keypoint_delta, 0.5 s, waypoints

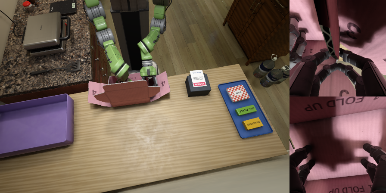R -148 880 450, 0 100 -1, 100 0 0, 105, tips 18 -61 147, 18 60 147, -18 60 147, -18 -60 147. L -5 830 430, 8 66 -75, 99 0 11, 0, tips 17 5 145, 18 -7 146, -18 -4 145, -18 5 145. Base. Camera 897, -4 90 43, 100 4 0

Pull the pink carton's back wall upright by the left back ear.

R499510500510498503481502503t500502500i500492501m500497501r500501500 L500512503504503504504503503t501470479i499544464m500541466r500459466 B500500500
